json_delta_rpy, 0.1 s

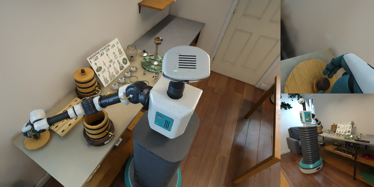R 403 -756 861, 0 1 -100, 56 -83 -1, 36, tips 15 21 125, 24 73 126, 6 73 126, -10 40 66, -22 39 60. Base. Camera 487 97 1857, -59 -33 -74, -52 85 3

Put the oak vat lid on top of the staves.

{}
